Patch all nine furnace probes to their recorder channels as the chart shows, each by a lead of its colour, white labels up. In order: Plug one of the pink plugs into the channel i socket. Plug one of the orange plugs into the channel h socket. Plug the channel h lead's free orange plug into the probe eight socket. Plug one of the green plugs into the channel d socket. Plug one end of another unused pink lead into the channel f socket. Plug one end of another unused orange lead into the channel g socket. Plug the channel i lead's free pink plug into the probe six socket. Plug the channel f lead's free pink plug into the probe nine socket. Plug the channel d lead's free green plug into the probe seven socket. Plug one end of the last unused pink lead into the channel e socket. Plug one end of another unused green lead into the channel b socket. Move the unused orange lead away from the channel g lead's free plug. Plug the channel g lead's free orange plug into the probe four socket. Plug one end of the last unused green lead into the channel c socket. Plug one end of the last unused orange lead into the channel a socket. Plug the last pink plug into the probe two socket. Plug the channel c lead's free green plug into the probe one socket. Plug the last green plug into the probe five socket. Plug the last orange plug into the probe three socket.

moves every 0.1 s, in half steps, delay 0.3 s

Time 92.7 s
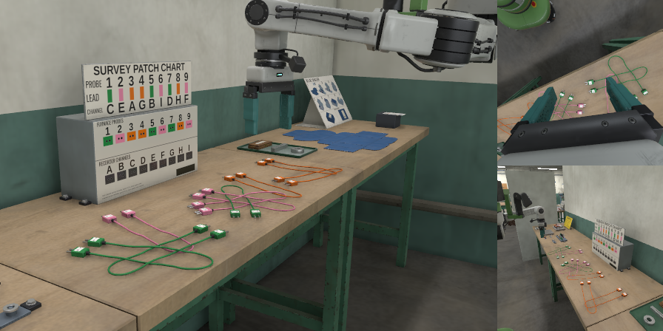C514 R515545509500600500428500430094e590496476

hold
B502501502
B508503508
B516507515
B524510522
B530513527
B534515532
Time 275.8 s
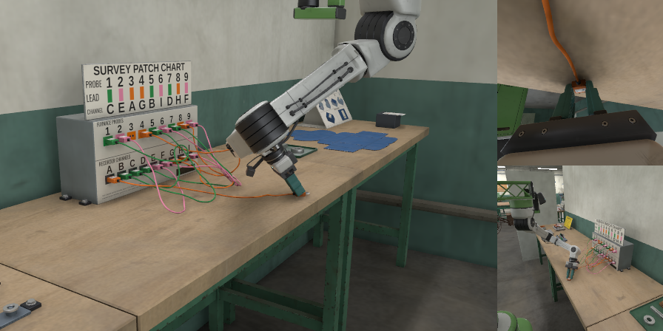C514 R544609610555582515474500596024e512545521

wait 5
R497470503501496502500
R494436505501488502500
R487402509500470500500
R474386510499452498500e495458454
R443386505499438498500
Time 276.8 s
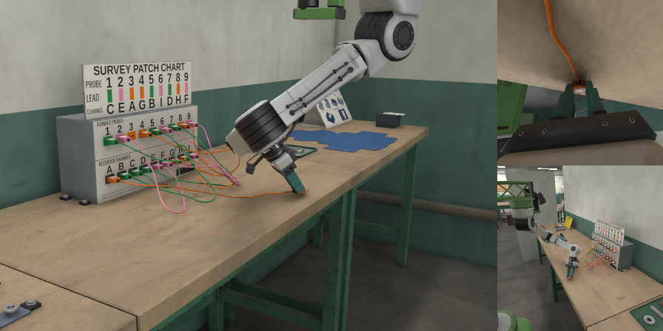C514 R544603611554582518470499595024e511543519

R412398497500430500500
R392426485502424499500
R383452475502422499500e538478427
R383472469500422500500e539482435
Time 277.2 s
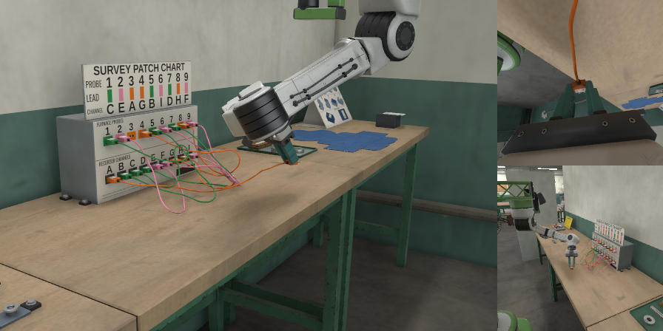C514 R535582612545582535438500579024e511536511

R387480468500422500500e536486447
R390484468500420500500e533490458
R392484467501420502500e525490468
R392484464501422502500
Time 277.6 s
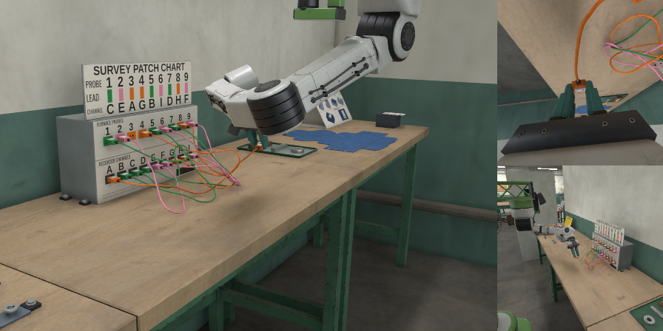C514 R511573607519582554406500533024e518531496

R389482464500422500500
R382482462500422500500
R378484463498422501500
R373486473498426501500
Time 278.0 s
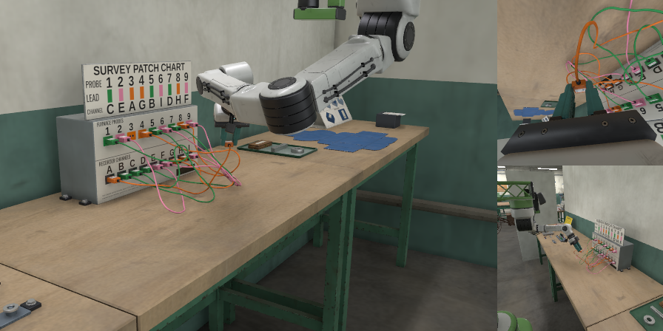C514 R487569599486582556403500476024e523529489

R370490488500432500500e450486549
R371496507500446500500e440484565
R378500524498462501500e439488577
R398506535498480501500e448490574
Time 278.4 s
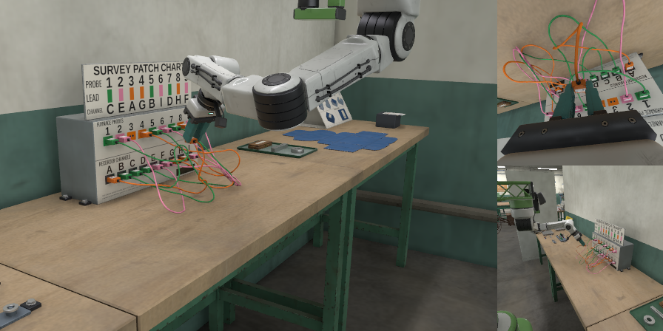C514 R461566593459582541430500429024e519527492

R419508541e459490565
R442504537e470492550
R460502530500500500500
R475500519
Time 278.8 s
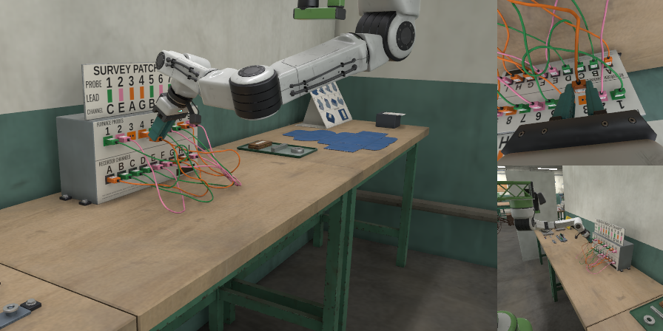C514 R437566597450582529449500414024e508524507

R482500513
R490500506
R495500504
hold
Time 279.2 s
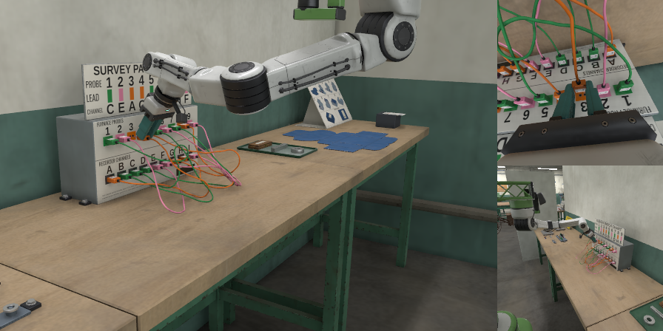C514 R429567603450582529449500414024e503523515

hold
hold
R494498505
R488498511500498500500
R484498512
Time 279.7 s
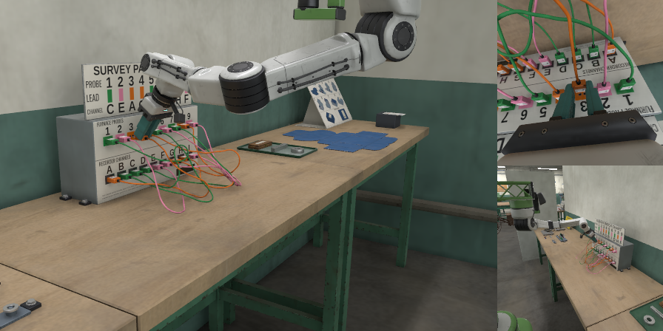C514 R427567603450582529449500414024e502523517

R482498510
R479498513
R478498514
R481498514
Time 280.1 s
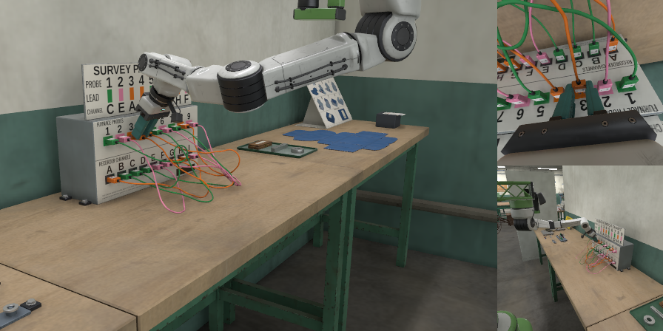C514 R425567605450582529450500413024e501523519

R479500513
R484500512
R485500510
R494500505
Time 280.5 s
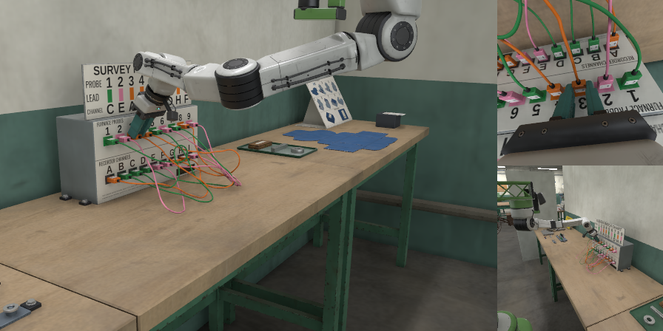C514 R422567607452583528450500413024e499522523

R503500500e504498489
R504500499e504498489
hold
hold
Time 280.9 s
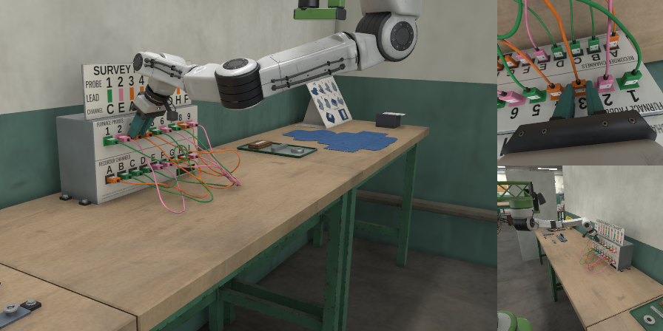C514 R422567607451583528450500413024e499522523

hold
R503498500500500500510
hold
hold
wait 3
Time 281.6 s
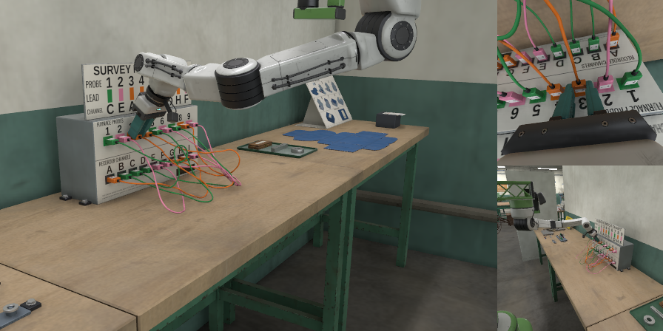C514 R422567607450582529450500413024e499521522

R513492494
R537478481499500498500
R560462472496500495500
R580450473496502493500
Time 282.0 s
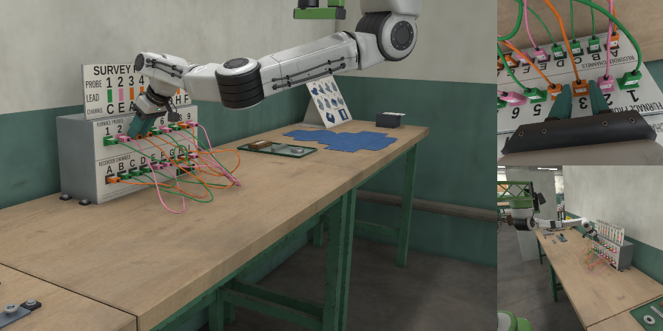C514 R423567607450582529450500413034e500521521

R590446485496502493540e510472460
R591446501496500493540e502464475
R580456513496500493540
R558468518498500494540
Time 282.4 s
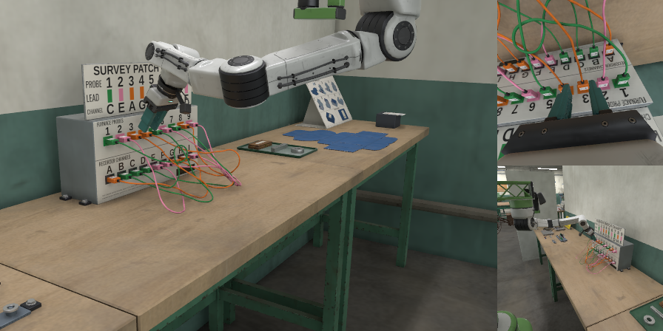C514 R437558602453584528449500414034e503518512

R536482517497502497540
R518490508499502498540
R508496503499500498540
R503498500499500498540
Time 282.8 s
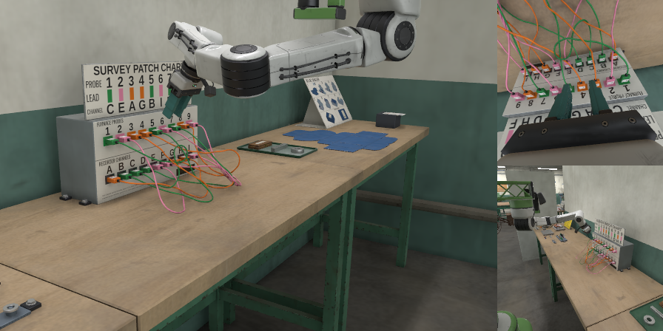C514 R450551604456586526449500414034e502514511

R500500500500500500540
R500500500500500500540
R500500500500500500539
hold
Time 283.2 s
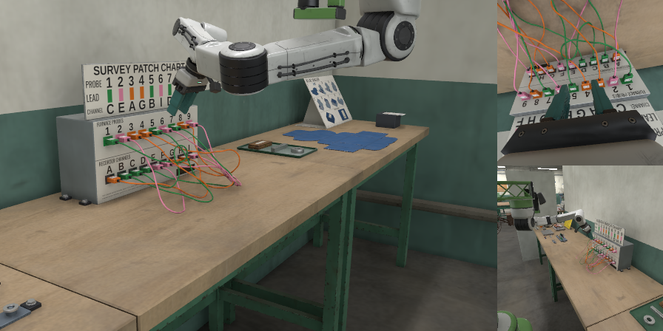C514 R453549605457587525449500414046e501513512

hold
hold
hold
hold
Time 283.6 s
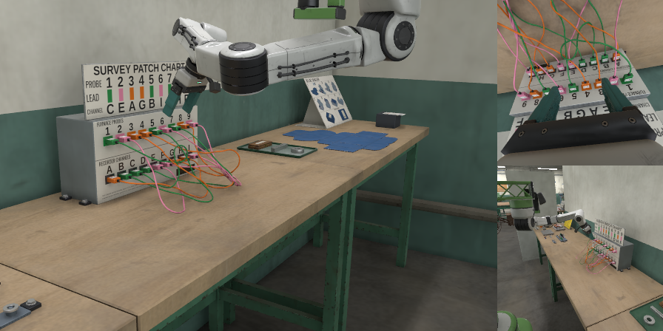C514 R453549605457587525449500414082e501513512

hold
hold
hold
hold
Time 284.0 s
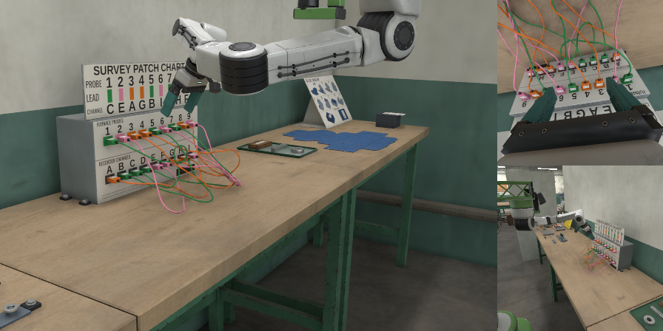C514 R453550605457587525449500414094e501513512

hold
hold
hold
hold
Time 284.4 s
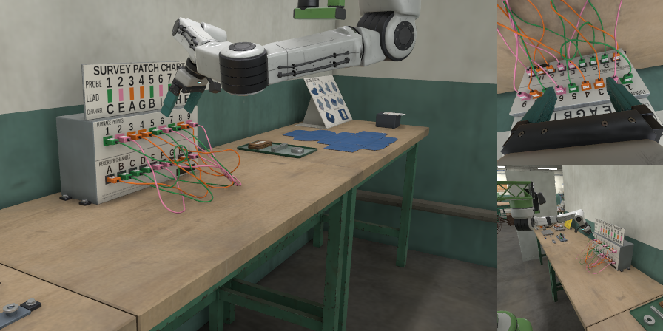C514 R453550605457587525449500414094e501513512

hold
hold
hold
hold
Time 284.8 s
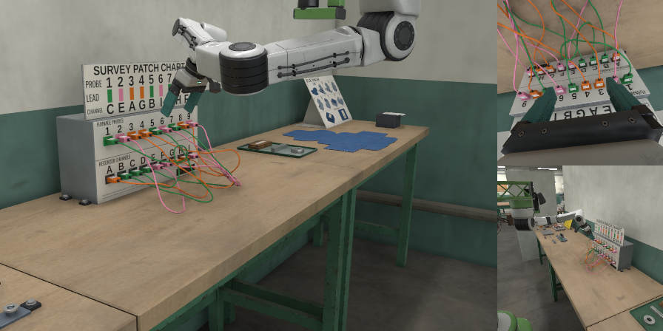C514 R453550605457587525449500414094e501513512

done
